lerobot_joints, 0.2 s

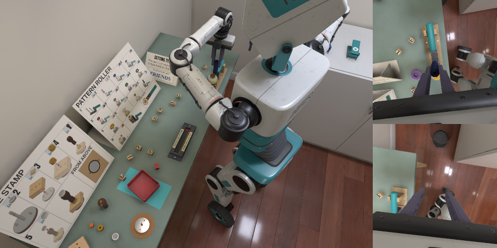R joints 119 85 -110 128 -83 95 -70, 325 -360 968, 0 0 -100, -92 -39 0, 62. L joints 95 -8 -85 76 -86 96 16, 402 -117 981, 0 0 -100, -93 -37 0, 23. Torso joints 356. Base. Camera -157 666 1859, 39 -39 -83, -71 -70 0
{"right_j1.pos": 119.2, "right_j2.pos": 85.2, "right_j3.pos": -110.3, "right_j4.pos": 128.1, "right_j5.pos": -82.8, "right_j6.pos": 95.4, "right_j7.pos": -69.8, "right_grip.pos": 48, "left_j1.pos": 95.2, "left_j2.pos": -8.3, "left_j3.pos": -84.9, "left_j4.pos": 75.6, "left_j5.pos": -86.0, "left_j6.pos": 95.7, "left_j7.pos": 16.2, "left_grip.pos": 18, "t1.pos": 355.7, "forward.pos": 0.0, "left.pos": 0.0, "turn_left.pos": 0.0}

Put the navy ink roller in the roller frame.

{"right_j1.pos": 119.2, "right_j2.pos": 85.1, "right_j3.pos": -110.3, "right_j4.pos": 128.1, "right_j5.pos": -82.8, "right_j6.pos": 95.4, "right_j7.pos": -69.9, "right_grip.pos": 48, "left_j1.pos": 94.6, "left_j2.pos": -8.2, "left_j3.pos": -85.5, "left_j4.pos": 75.8, "left_j5.pos": -86.5, "left_j6.pos": 95.0, "left_j7.pos": 16.2, "left_grip.pos": 0, "t1.pos": 355.7, "forward.pos": -0.1, "left.pos": 0.0, "turn_left.pos": 0.0}
